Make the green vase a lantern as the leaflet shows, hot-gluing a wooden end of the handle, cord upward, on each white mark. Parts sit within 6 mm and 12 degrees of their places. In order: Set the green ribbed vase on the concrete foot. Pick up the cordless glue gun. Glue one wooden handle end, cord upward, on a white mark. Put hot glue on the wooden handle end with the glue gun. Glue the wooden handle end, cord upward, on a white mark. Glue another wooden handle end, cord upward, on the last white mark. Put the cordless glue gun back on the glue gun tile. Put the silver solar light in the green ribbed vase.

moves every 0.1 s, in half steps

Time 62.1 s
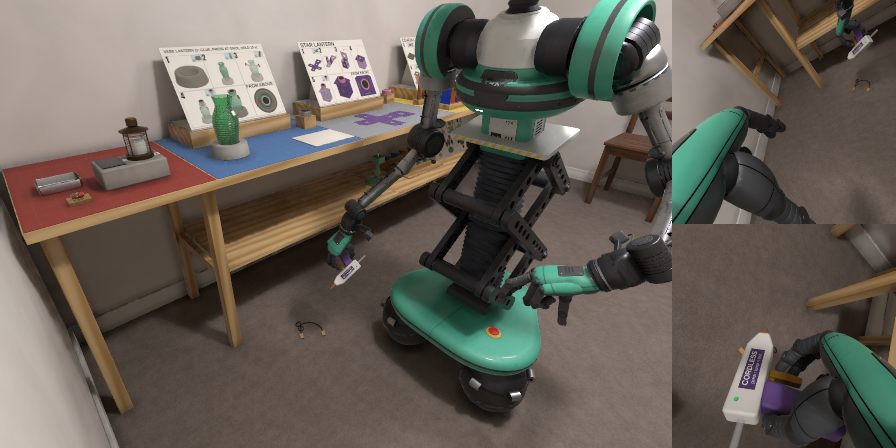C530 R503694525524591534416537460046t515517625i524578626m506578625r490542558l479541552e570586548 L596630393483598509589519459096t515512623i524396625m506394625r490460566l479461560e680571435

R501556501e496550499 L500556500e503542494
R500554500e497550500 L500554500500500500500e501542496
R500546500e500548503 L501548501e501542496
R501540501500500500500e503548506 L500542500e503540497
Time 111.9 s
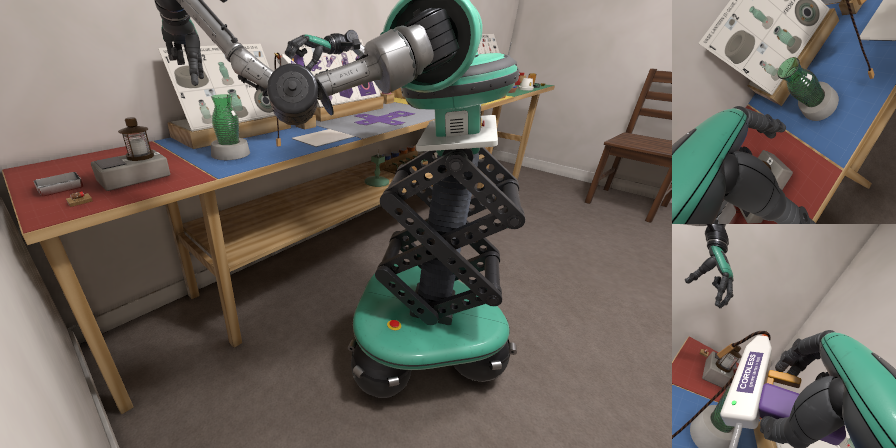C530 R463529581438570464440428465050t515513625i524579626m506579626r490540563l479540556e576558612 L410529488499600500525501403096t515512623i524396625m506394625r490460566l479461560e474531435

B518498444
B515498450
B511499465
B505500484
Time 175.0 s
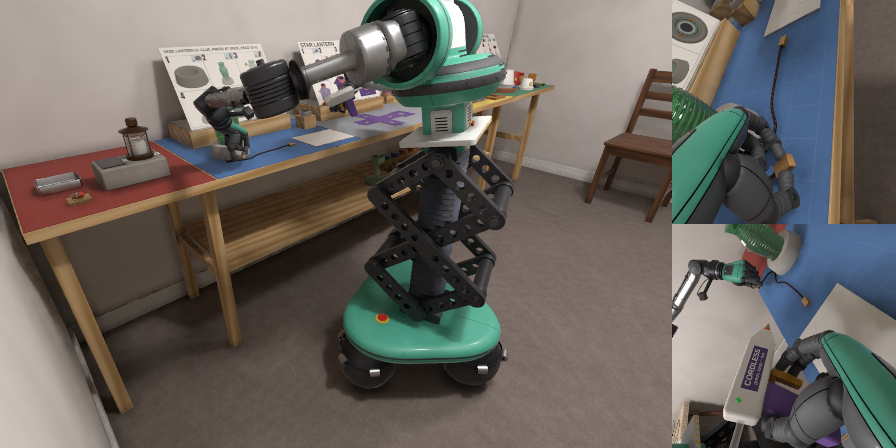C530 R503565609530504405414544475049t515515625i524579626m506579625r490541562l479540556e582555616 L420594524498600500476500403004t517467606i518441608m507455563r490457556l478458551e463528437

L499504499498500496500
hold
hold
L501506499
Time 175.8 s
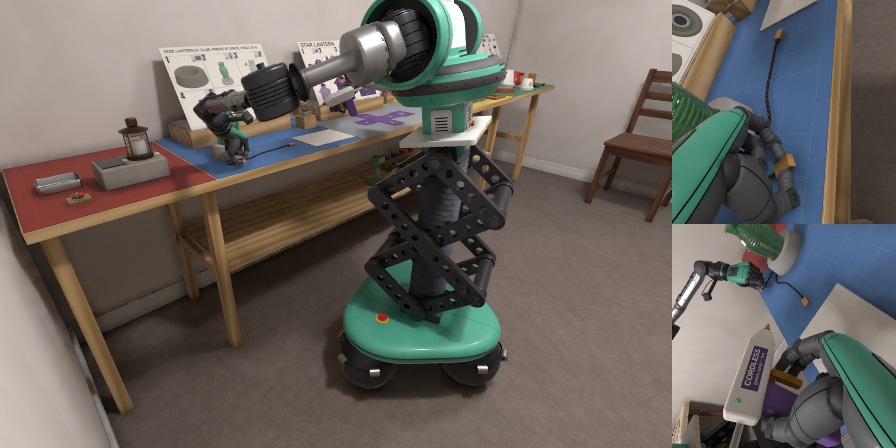C530 R503565609530504405414544475049t515515625i524579626m506579625r490541562l479540556e582555616 L420599524499600500476499403004t517467606i518441608m507455563r490457556l478458551e463530439

L503516500
L500510500
hold
hold
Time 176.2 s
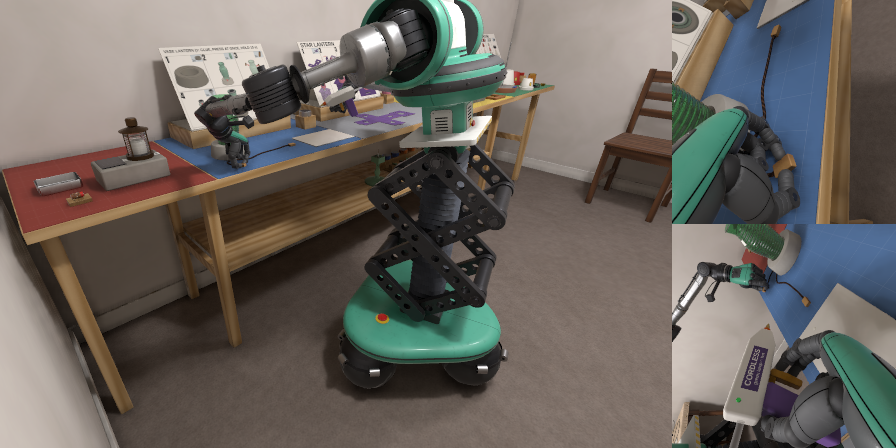C530 R504565609530504405414544475049t515515625i524579626m506579625r490541562l479540556e582555616 L420601524499600500476500403004t518467606i518441607m507455563r490457556l478458551e464531439

hold
L500504500501502499500
L500508500
hold
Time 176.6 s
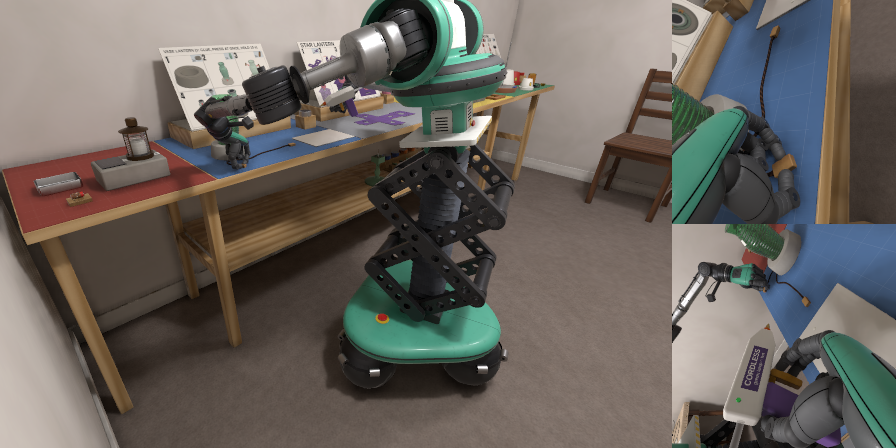C530 R503565609530504405414544475049t515515625i524579626m506579625r490541562l479540556e582555616 L420601524500600500475500403004t518467606i519441607m507455563r490457556l478458551e464532440

hold
R482498481499504499500 L500492500
R463498460496510499500e500510492 L500480500500500503500e497484492
R446496441494514500500 L500458500502498507500
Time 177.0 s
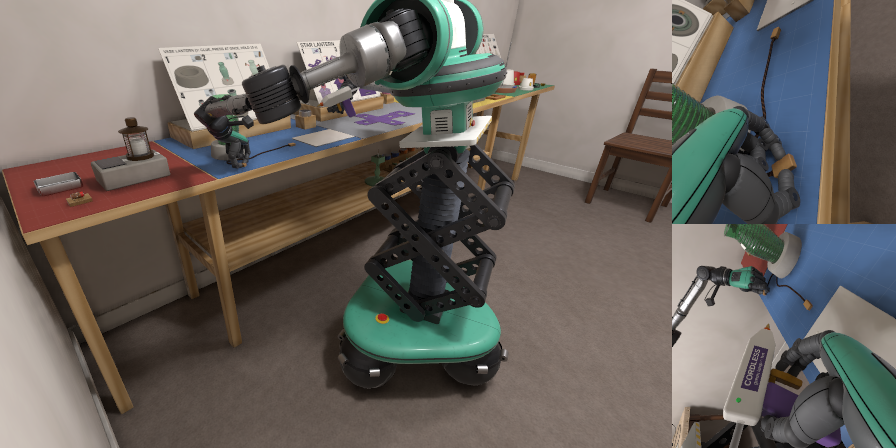C530 R500565605527502404414545477049t515515625i524579626m506579625r490541562l479540556e581556616 L420600524499600500475500403004t518467606i518441607m507455563r490457556l478458551e463530439

R436494431494518500500 L503442500502498513500
R430494423493520499500 L503436500502498521500
R428494422493520499500 L503438503504496531500
R428494422493522499500 L504446501505494535500
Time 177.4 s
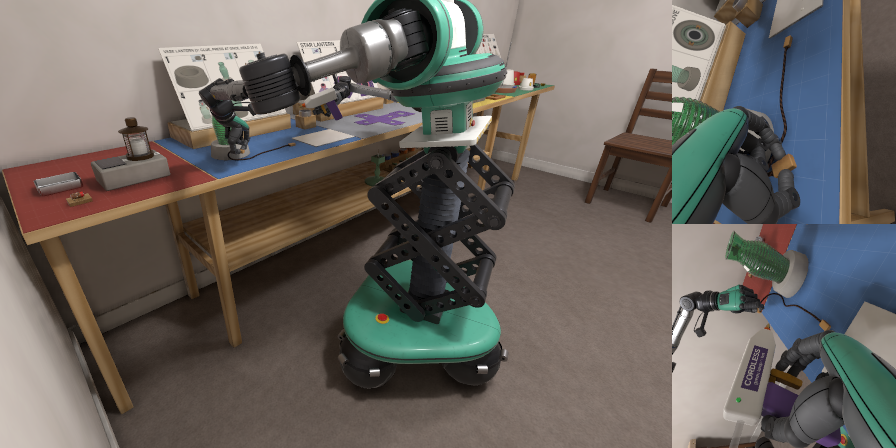C530 R485564590515498401411544486049t515515625i524579626m506579625r490541562l479540556e579562610 L420588524484599502477499403004t518467606i518441607m507455563r490457556l478458551e465525432

R428494422493522499500 L506452503505494538500
R427496420491522497500 L504460504507496539500
R425494422493522499500 L503464506507496539500
R427494420493522499500 L503472506505496538500
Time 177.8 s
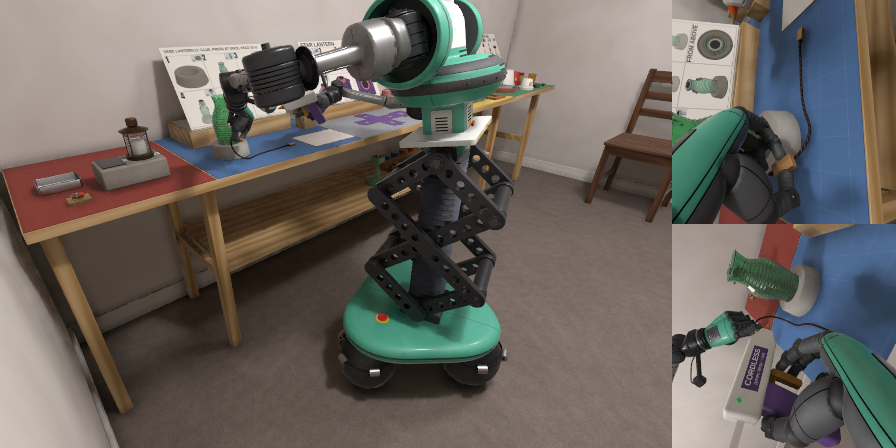C530 R470563574500492400411545496049t515515625i524579626m506579625r490541562l479540556e574567604 L420579525458590506482497402004t518467606i518441607m507455563r490457556l478458551e468521424

R428494422493520499500 L504480504505496538500
R430494423493520499500 L503486503505494538500
R434494430493520499500 L502488504507494539500
R447494442496516499500 L502488504507496539500
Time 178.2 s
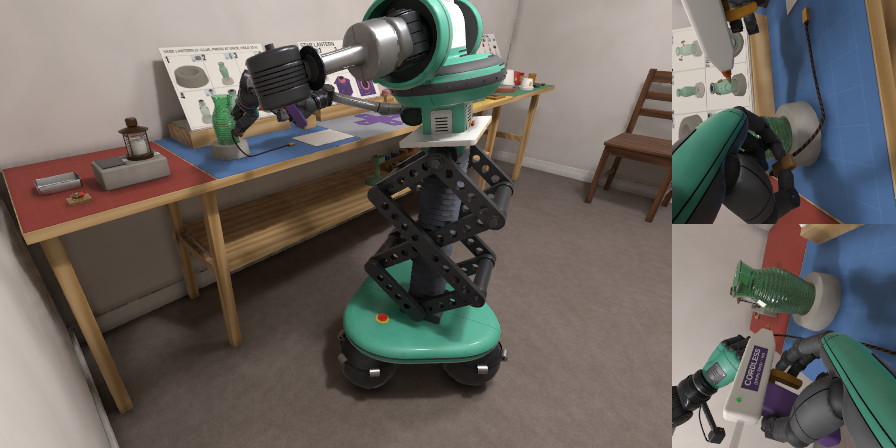C530 R455561559487487402411545505049t515515625i524579626m506579625r490541562l479540556e567571596 L419575526435576507486497401004t518467606i518441607m507455563r490457556l478458551e471522420

R462496459497512500500 L503490506504496539500
R475498471499508499500 L502494507504494539500
R484500482499506499500 L502498507506494541500
R491498489 L500500506507496539500
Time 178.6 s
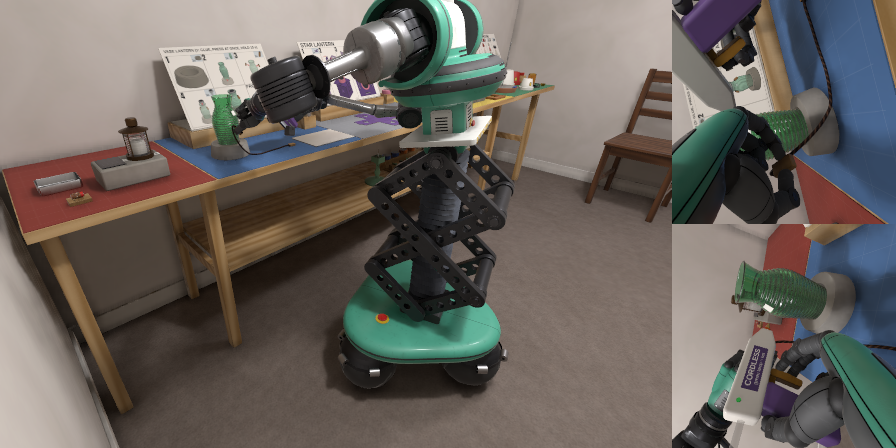C530 R448561552481485403412546510049t515515625i524579626m506579625r490541562l479540556e563572593 L419573527417555507491498400004t518467606i518441607m507455563r490457556l478458551e473527419

R497498497500502500500 L499500504505496538500e507528504
R500498500 L499500504504496531500
L500502503502498524500
L500500503500498514500
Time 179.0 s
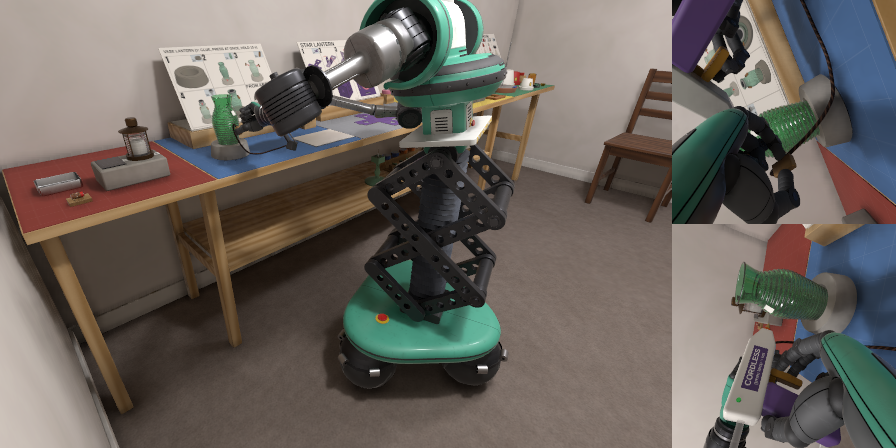C530 R448561552481485403412546511049t515515625i524579626m506579625r490541562l479540556e563572592 L419572528407535506493500400004t518467606i518441607m507455563r490457556l478458551e474532420

hold
L500498500501500501500
hold
hold
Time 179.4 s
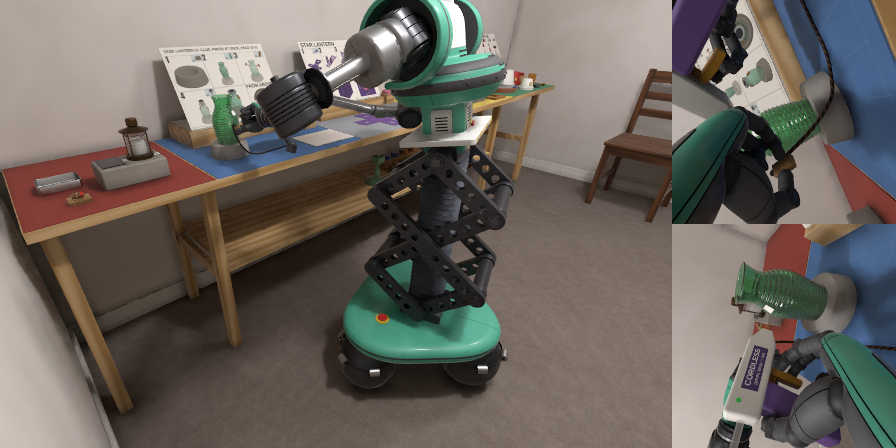C530 R448561552481485403412546511049t515515625i524579626m506579625r490541562l479540556e563572592 L418572528406533506494500400004t518467606i518441608m507455563r490457556l478458551e475533420

R487496499
R473494499
R472492498
R479496499
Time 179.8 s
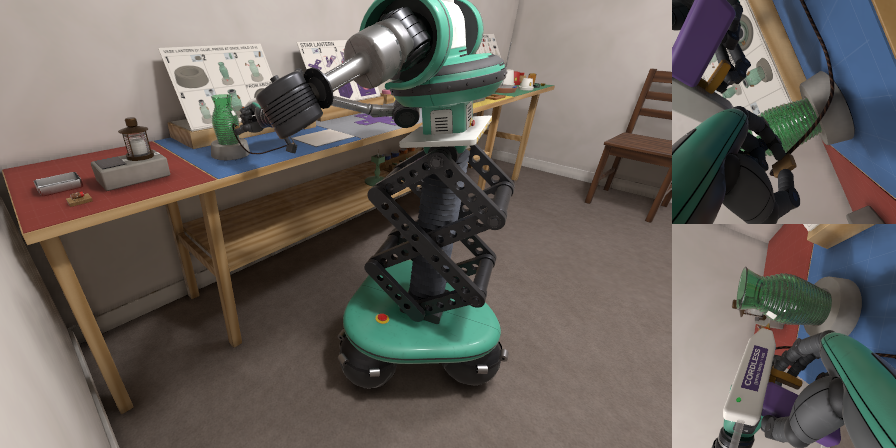C530 R444560551481485403412546510049t515515625i524579626m506579625r490541562l479540556e559571592 L418572528406533506494500400004t518467606i518441608m507455563r490457556l478458551e475533420

R486500500
R489502500
hold
hold
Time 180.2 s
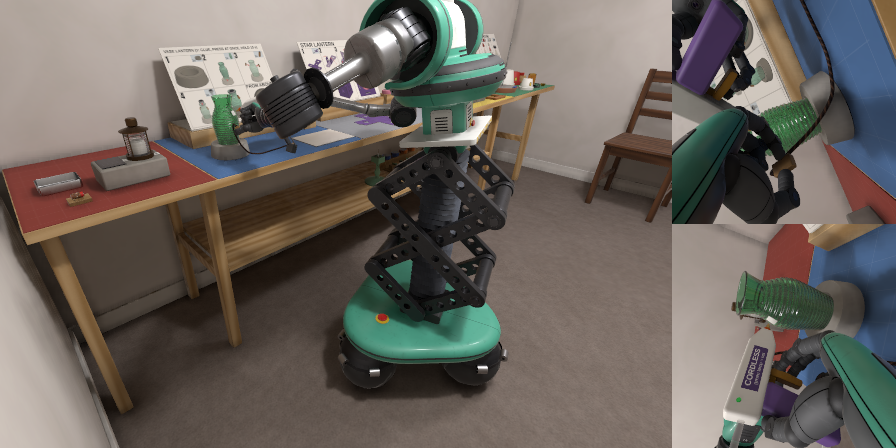C530 R441561552481485403412546511049t515515625i524579626m506579625r490541562l479540556e557570591 L418572528406533506493500400004t518467606i518441608m507455563r490457556l478458551e475533420

hold
Rt502508499i499496499l500500501
Rt502514498i499493499m500494499l501500500
Rt502520496i499490498m500491498r500501498l500500498
Rt502521496i499489498m500490498r500500497
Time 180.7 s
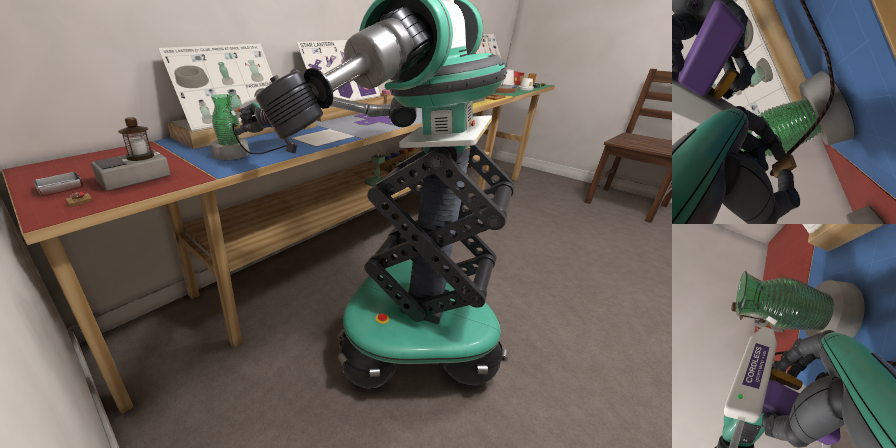C530 R441561552481485403412546511044t516519624i523578625m506578625r490541562l479540556e557570591 L418572528406533506493500400004t518467606i518441608m507455563r490457556l478458551e475533420

Rt501518497m500490498
Ri499490499m500490498r499501497l500501498
Rr500501498l501501498
Rr500501498
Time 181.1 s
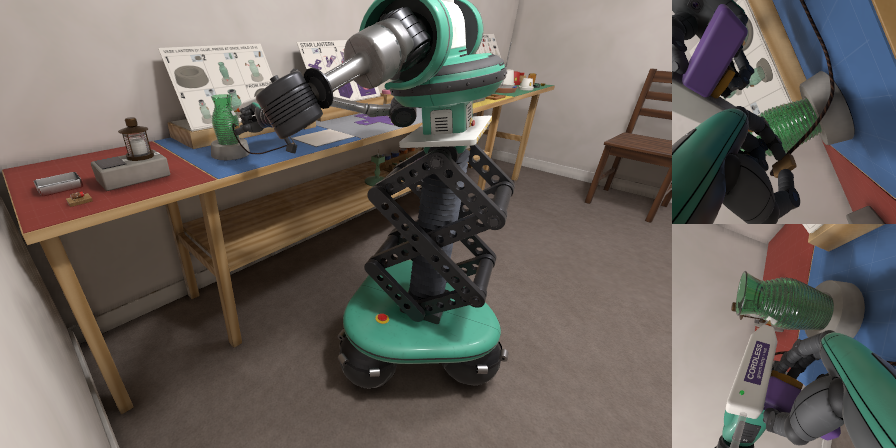C530 R441561552481485403412546511038t516522624i523575625m506575625r490542558l478541553e557570591 L418572528406533506493500400004t518467606i518441608m507455563r490457556l478458551e475533420

R504498498r500501498l500501498
R524490498e522500515
R548484501501498501500e542504523
R569486521501494501500
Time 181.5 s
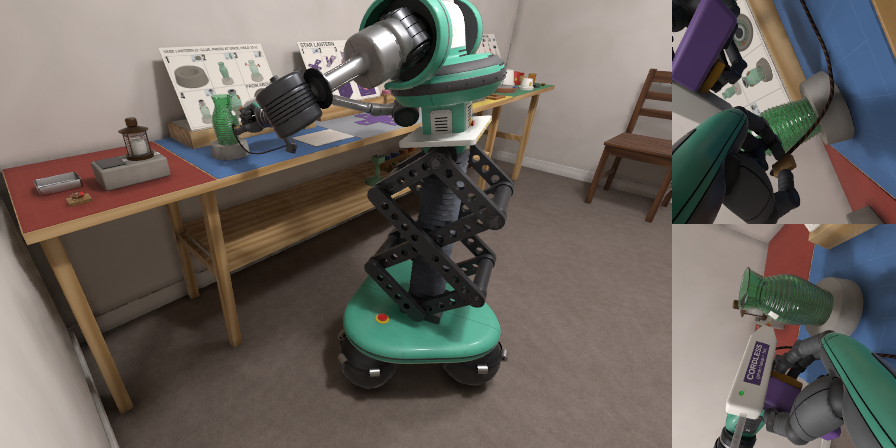C530 R446559551481486403412546511038t516521624i523575625m506575625r490542556l478542551e561570594 L418572528406533506493500400004t518467606i518441608m507455563r490457556l478458551e475533420

R576492544504488501500 L504498504
R574498564507484501500 L516490521500508503500
R570506574507480501500t500516496r500501500 L530480542502516507500
R570508580506478503500 L539470564503524511500
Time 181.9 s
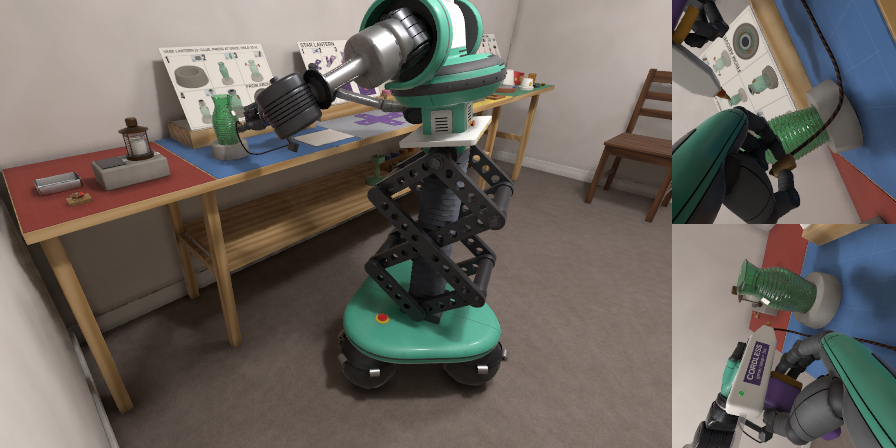C530 R461559563490490401411545504038t515521624i523575625m506575625r490543556l478542551e572569601 L422570533406531512488501401004t518467606i518441608m507455563r490457556l478458551e474534421

R569508581506478503500 L538464579505530513500
R569506581506478503500 L508460585503530511500
R569508581506478503500 L471460577503524508500
R569508581507478501500 L455466562503518506500e470488543
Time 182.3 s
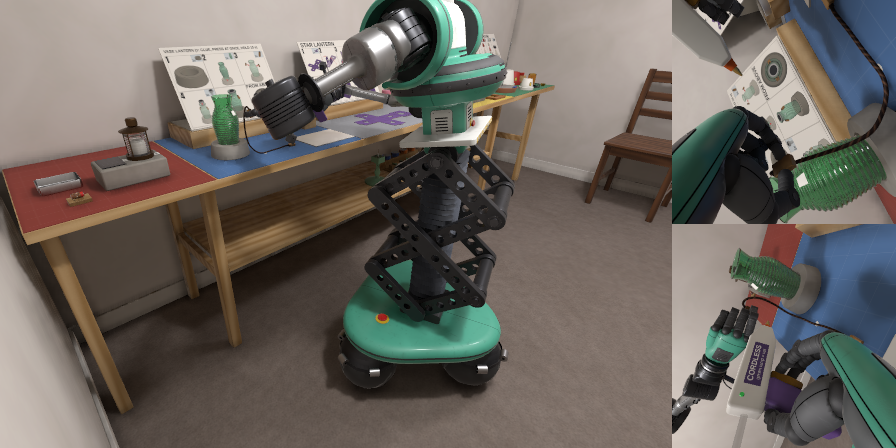C530 R476561579505495400411544493038t515522624i523575625m506575625r490543556l478542551e578565607 L423562550407523530469501405004t518467606i518441608m507455563r490457556l478458551e470535429

R568508580507480501500 L462476544503514506500
R570506580506480503500 L478486523
R570506580506478503500
R567506577506478503500
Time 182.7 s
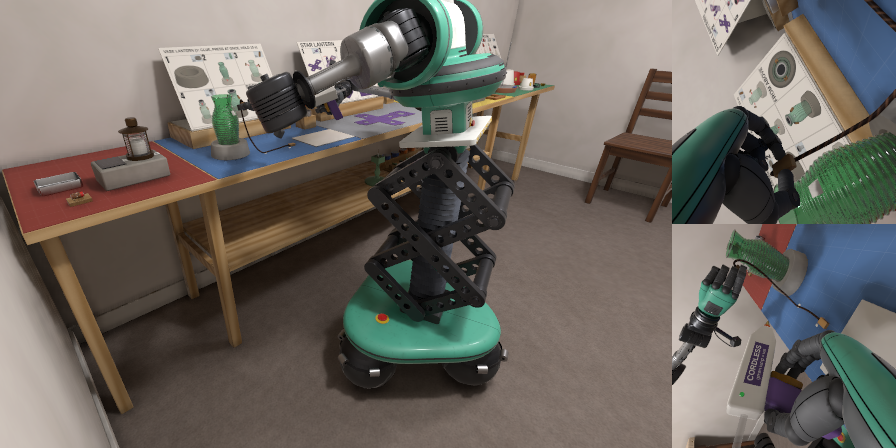C530 R491563595519500402412544483038t515522624i523575625m506575625r490543556l478542551e581560613 L418559556409520536463501407004t518467606i518441608m507455563r490457556l478458551e467534434

R563506573507480501500
R551506559504484501500
R538502544504488501500
R522502523
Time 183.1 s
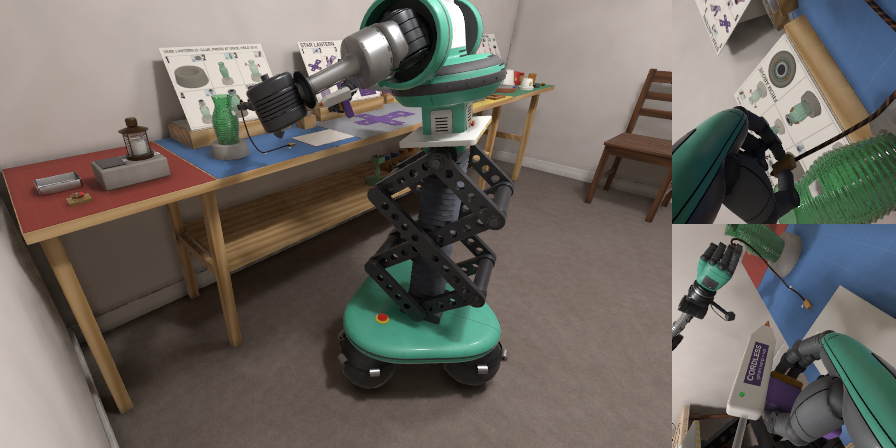C530 R502565607529504405414544475038t515522624i523575625m506575625r490543556l478542551e581555616 L418559556409520536463502407004t518467606i518441608m507455563r490457556l478458551e467534434

hold
hold
hold
L497500500499500499500
Rt500515497i500492498m500492498 L486510500496500493500
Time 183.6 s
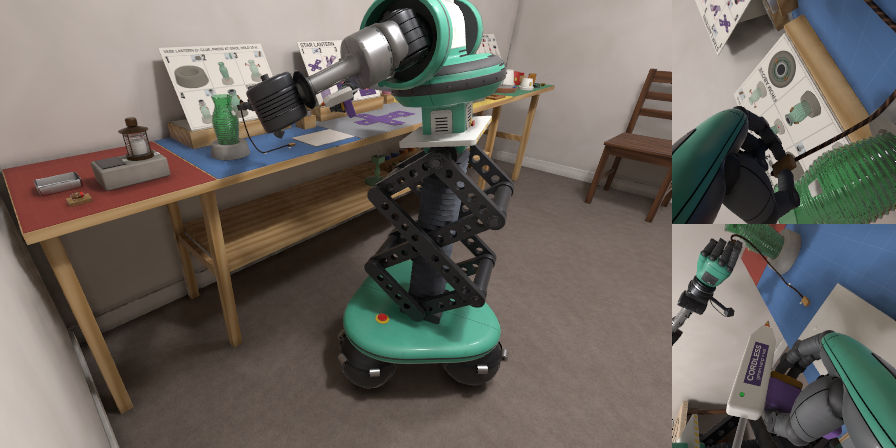C530 R503565609530505405414544475038t515522624i523575625m506575625r490543556l478542551e581555617 L418559556409521536464501407004t518467606i518441608m507455563r490457556l478458551e467534434

L476520499495500487500
L475518485495500487500
R500498500 L478508471
L481502474
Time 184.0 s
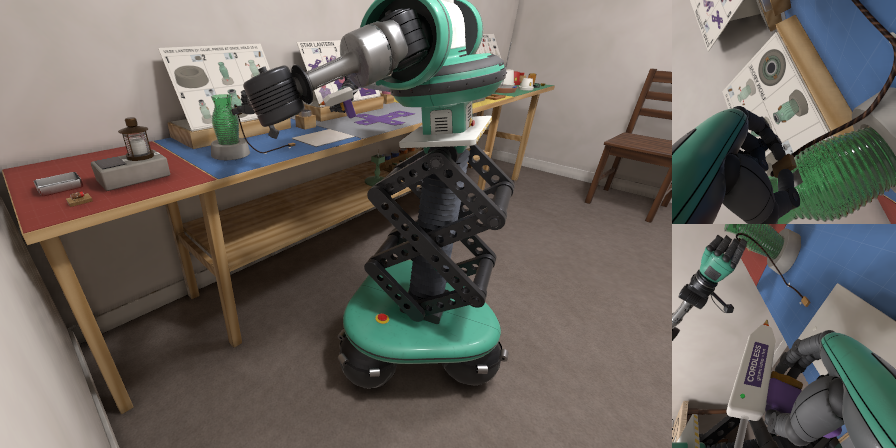C530 R503565609530504405414544475038t514521624i524574625m506575625r490543556l478542551e581555617 L413563553411528535464501407004t518467606i518441608m507455563r490457556l478458551e466531433

L484504485
L484502496
L487500502
L493498504
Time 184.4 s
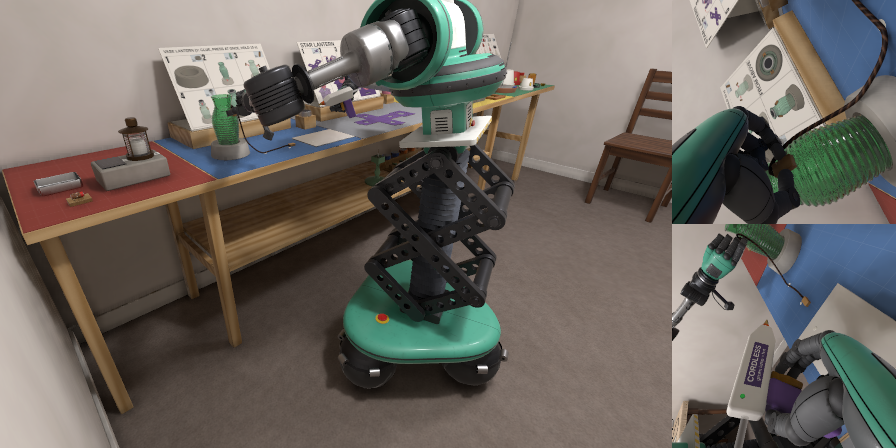C530 R503565609530504405414544475038t514521624i524574625m506575625r490543556l478542551e581555617 L410563552411528535464501407004t518467606i518441608m507455563r490457556l478458551e466531433

hold
Rt502516497
hold
hold
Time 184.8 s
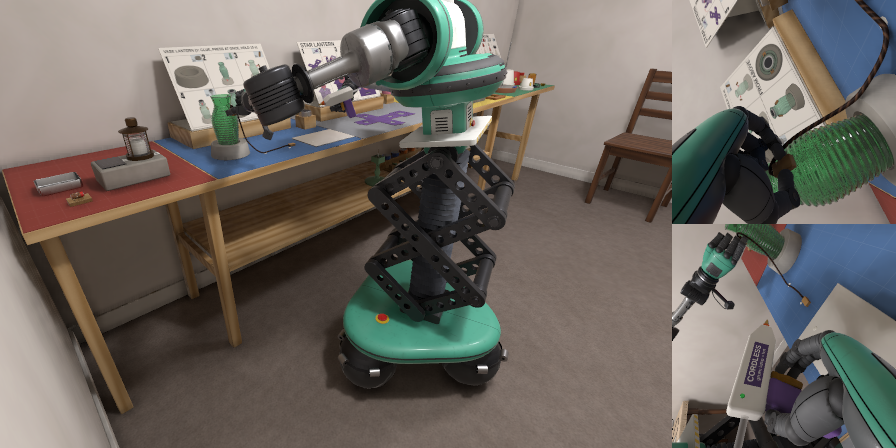C530 R503565609530505405414544475038t514521624i524574625m506575625r490543556l478542551e581555617 L410563552411528535464501407004t518467606i518441608m507455563r490457556l478458551e466531433

hold
Rt502511498i500495500m500495499
Rt502508499i500497500m500497500
Rt501505499i500498500m500498500
Rt500504499
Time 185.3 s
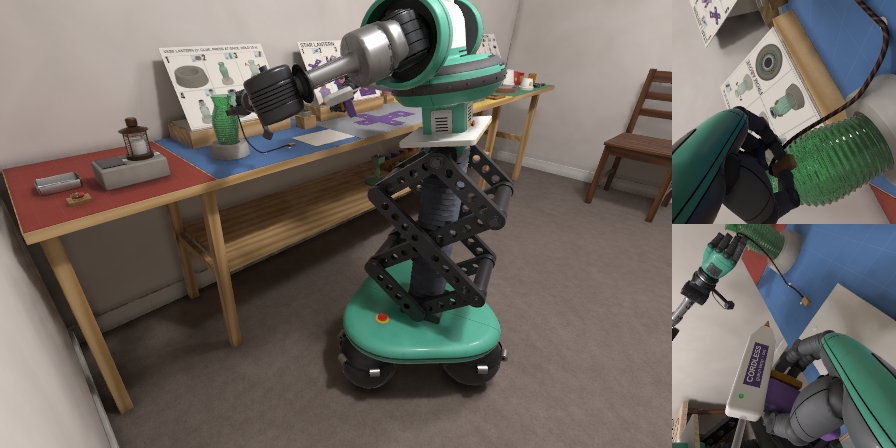C530 R503565609530505405414544475043t515519624i524577625m506577626r490543556l478542551e581555617 L410563552411528535464501407004t518467606i518441608m507455563r490457556l478458551e466531433

Ri500497499m500497499r500500501l500500501
Rt501506499r500499502l501499502
Rt501506500i500498500
Rm500497499r500499502l501499502
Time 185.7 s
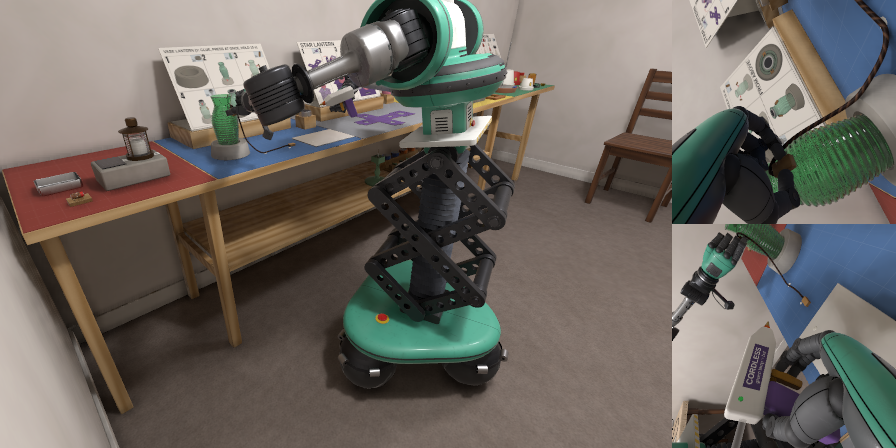C530 R503565609530505405414544475047t514516624i524578625m506578626r490542558l479541553e581555617 L410563552411528535464501407004t518467606i518441608m507455563r490457556l478458551e466531433

Rt501506500r500499502l500499502
Rr500499502
Rr500499502l500499502
Rt502506500
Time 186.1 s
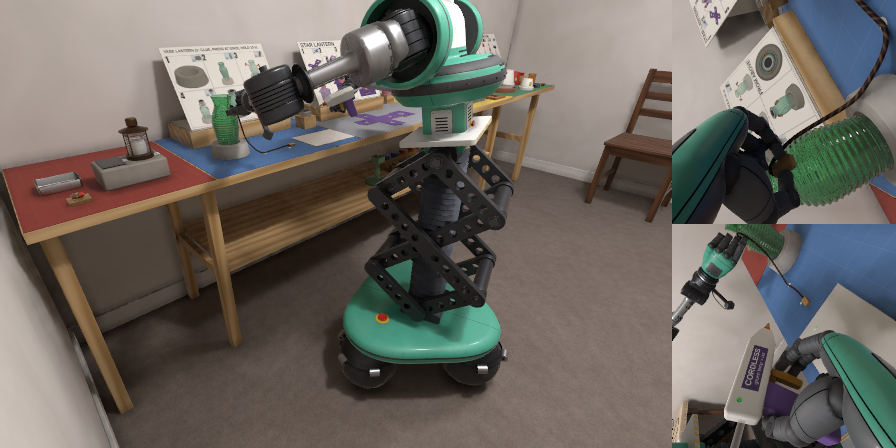C530 R503565609530505405414544475048t514516625i524578626m506579625r490541561l478540555e581555617 L410563552411528535464501407004t518467606i518441608m507455563r490457556l478458551e466531433

hold
Rr500500501
Rt501506499
hold
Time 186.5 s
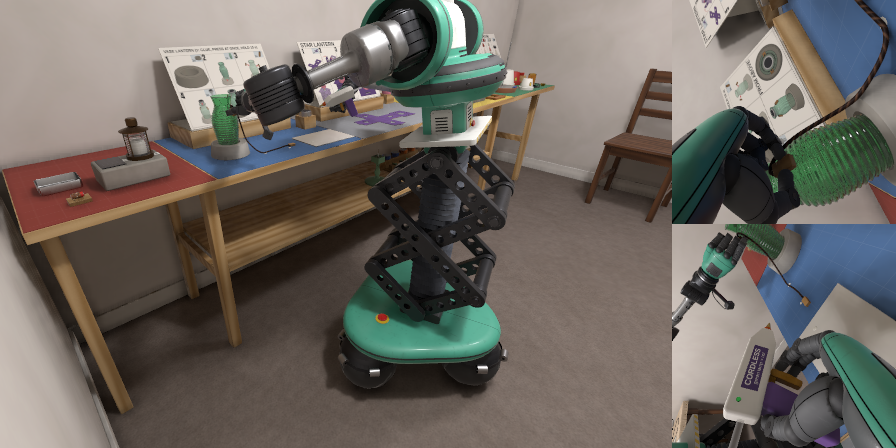C530 R503565609530505405414544475048t515515625i524578626m506579625r490541562l478539556e581555617 L410563552411528535464501407004t518467606i518441608m507455563r490457556l478458551e466531433

hold
hold
hold
hold
hold
hold
hold
hold
hold
hold
hold
hold
hold
hold
hold
hold
hold
Lt501497499i501506497
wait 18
Rt499506500i499497500m501497500l501500501
hold
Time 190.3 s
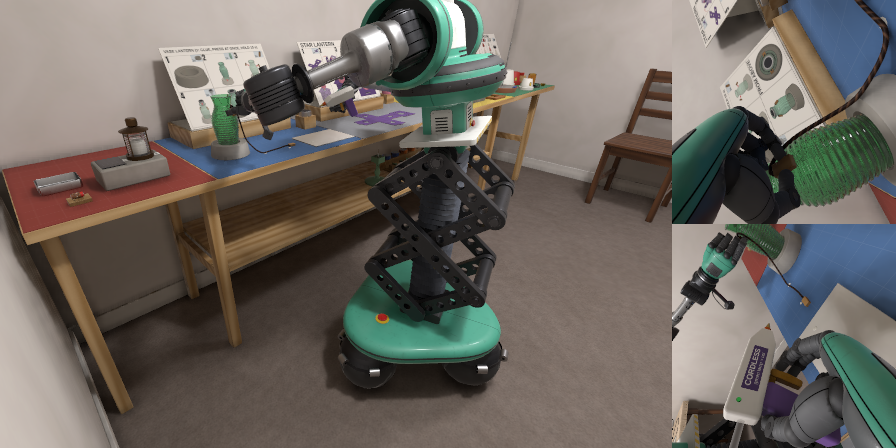C530 R503565609530505405414544475049t514515625i524579626m506579626r490541562l479539556e581555617 L410563552411528535464501407004t518467606i518441607m507455563r490457556l478458551e466531433

hold
hold
Rt502506499
hold
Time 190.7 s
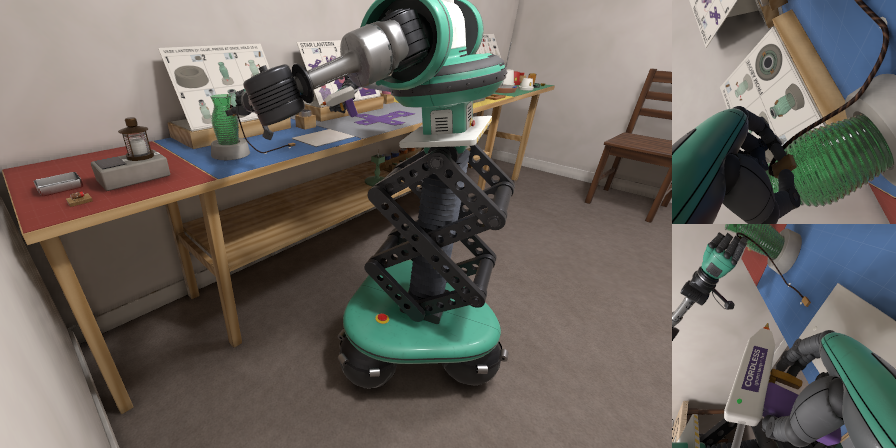C530 R503565609530505405414544475049t514515625i524579626m507580626r490541562l479539556e581555617 L410563552411528535464501407004t518467606i518441607m507455563r490457556l478458551e466531433

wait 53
Lt500496499
hold
hold
hold
hold
hold
hold
hold
hold
hold
hold
hold
hold
hold
hold
hold
hold
hold
hold
hold
hold
hold
hold
hold
hold
hold
hold
hold
hold
hold
hold
hold
hold
hold
hold
hold
hold
hold
hold
hold
hold
hold
hold
hold
hold
hold
hold
hold
hold
L504500498
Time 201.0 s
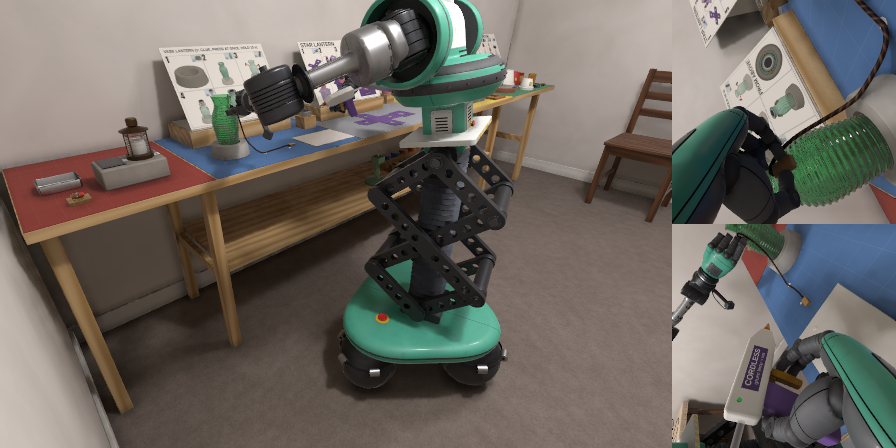C530 R503565609530505405414544475049t514515625i524579626m507579626r490541562l479539556e581555617 L410563552411528535464501407004t518467606i518441607m507455563r490457556l478458551e466531433

L506500497
L508500497
L508500497
hold
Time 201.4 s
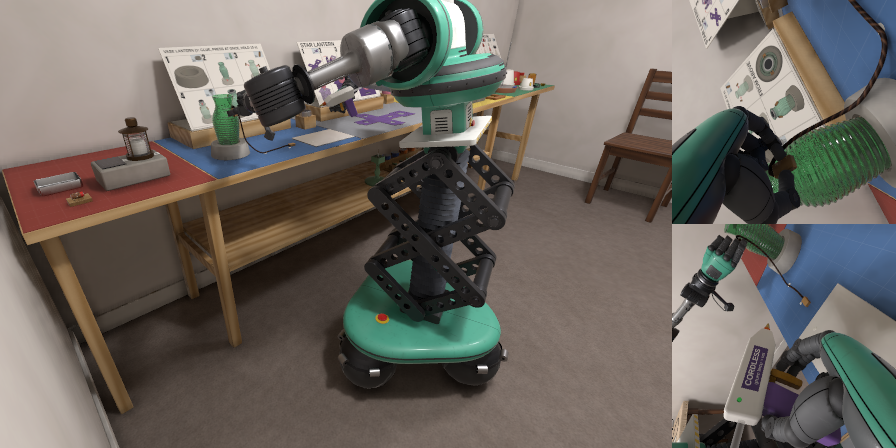C530 R503565609530505405414544475049t514515625i524579626m507579626r490541562l479539556e581555617 L411563551411528535464501407004t518467607i518441607m507455563r490457556l478458551e466531432

L504498498t500495498i501505498
hold
hold
L497498503
L494498503
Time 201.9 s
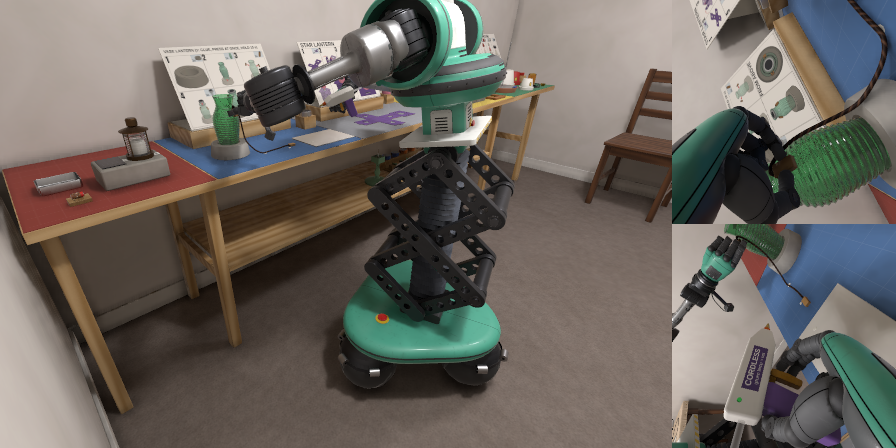C530 R503565609530505405414544475049t514515625i524579626m507579626r490541562l479539556e581555617 L411563551411528535464501407004t517467607i519441608m507455563r490457556l478458551e466531432

L496498502
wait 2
Lt500498499i500502499
L501498499t500501500i500501500
Li500499500
L503498500t500502500i500498500
L508498497t500502500i500497499
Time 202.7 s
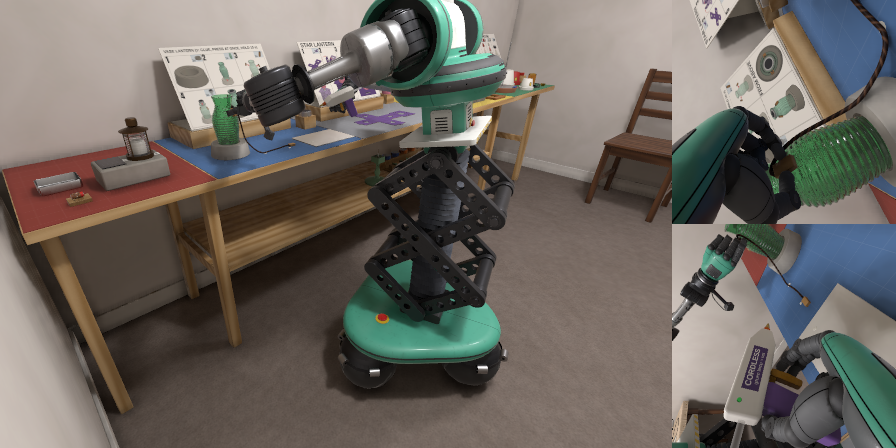C530 R503565609530505405414544475049t514515625i524579626m507579626r490541562l479539556e581555617 L411563552411528535464501407006t518469607i518440608m507455563r490457556l478458551e466531433

L517494494t500503500i500497500
L527492489t499507500i499493500m500501504r500502504l500501503
L536488488500500497500t500504500m500502507r500501503
L545492490502492489500m500502508r500502507l501502506
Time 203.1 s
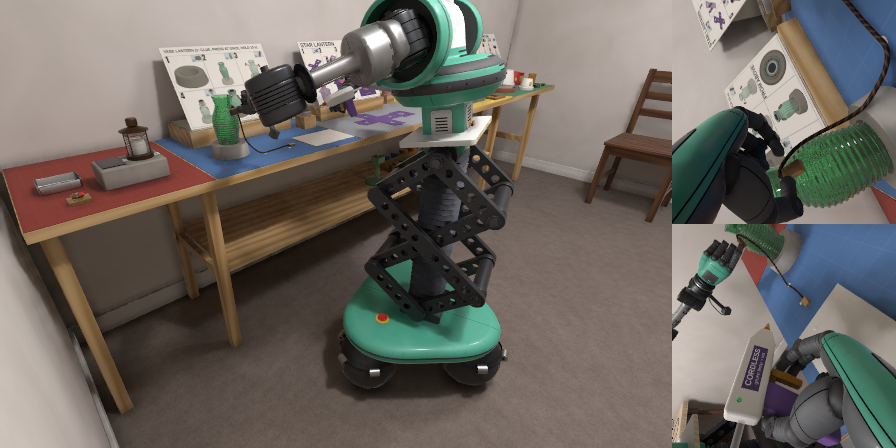C530 R503565609530504405414544475049t514515625i524579626m507579626r490541562l479539556e581555617 L416562550411529535464501407015t517474607i518434608m507456567r490458558l478459553e467530430

L551496498504486479500m499500506r500501504
L550500503502482472500m499499504r500500504l500500503
L545502507503480467500m500499503r500500502l500500502
L543504507505478466500m500500502r500500502l500500502
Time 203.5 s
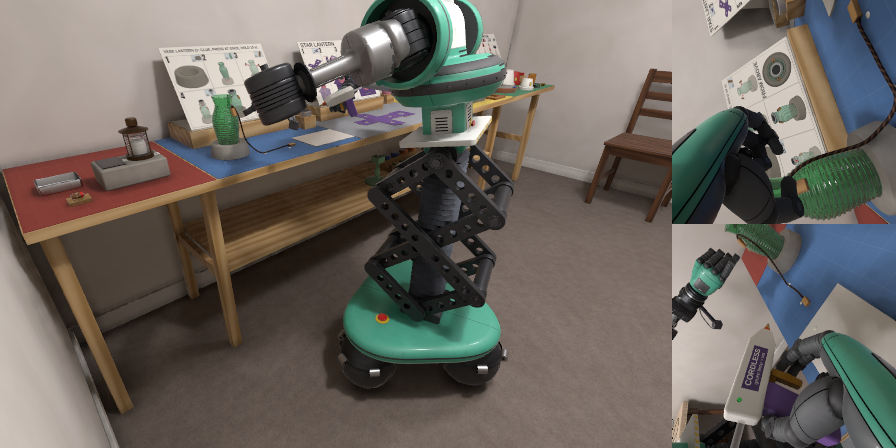C530 R503565609530504405414544475049t514515625i524579626m507579626r490541562l479539556e581555617 L426562550414544526476509403015t518474607i517432608m506456573r490459563l478460557e467530430

L543504507505478469500l501501502e489502523
L543502507505478469500r500500502
L541502509503478467500r500501501
L541504509505480466500r500501501
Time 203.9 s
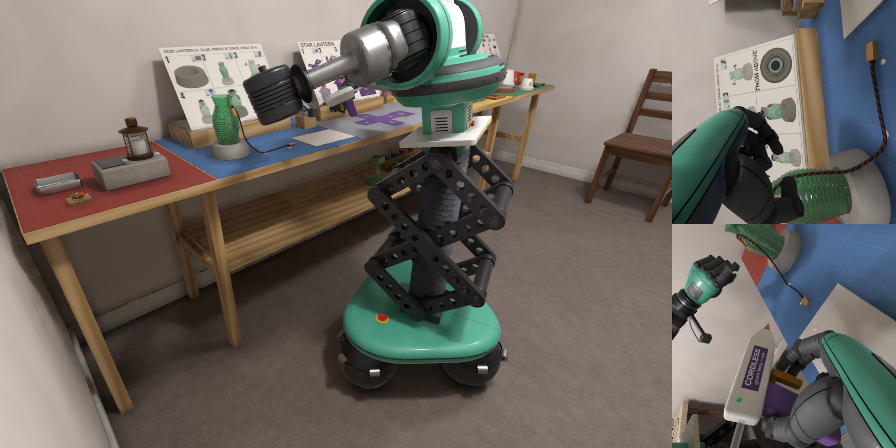C530 R503565609530505405414544475049t514515625i524579626m507579626r490541562l479539556e581555617 L435564551423563514494515401015t518474607i517432608m506457574r490459565l479461559e465531435

L541504509505480469500
L539508512505478469500
L533512517503478467500
L525520529505480466500
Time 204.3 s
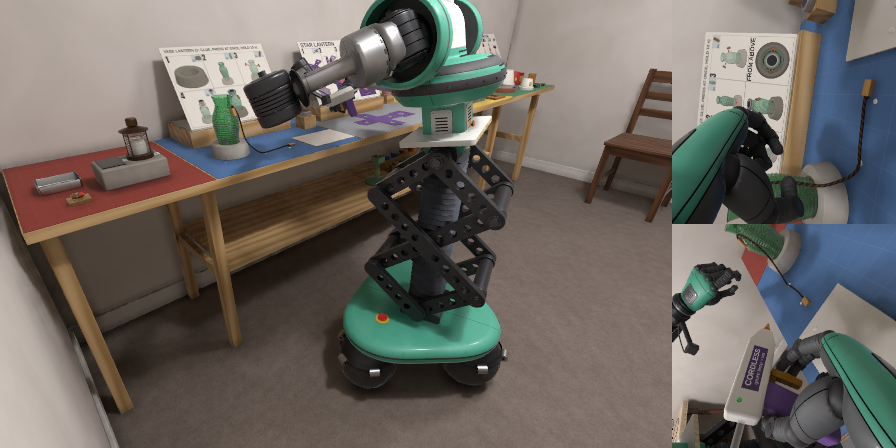C530 R503565609530505405414544475049t514515625i524579626m507579626r490541562l479539556e581555617 L443566553439579506513518402015t518474607i517432608m506457574r490460566l479461559e464534442

L517528541505480466500
L513532548505478469500
L513534548505478469500
L513536548505480469500
